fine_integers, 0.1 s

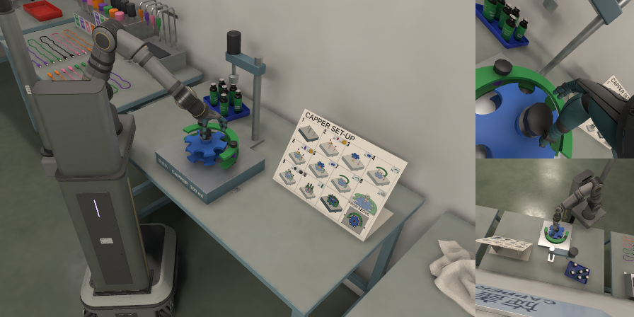R -11 -429 177, 0 0 -100, 49 -87 0, 75, tips 1 -4 103, 20 84 105, 5 83 105. Base. Camera -1281 -449 1082, 77 -5 -63, -5 -100 1
-1080,-42865,17678,30341,8014,-2,7517,87,-434,10334,2041,8355,10547,516,8331,10503,0,0,0

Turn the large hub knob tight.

2335,-42399,17660,30371,8013,46,7893,987,-834,10334,2034,8349,10550,511,8352,10502,0,0,0
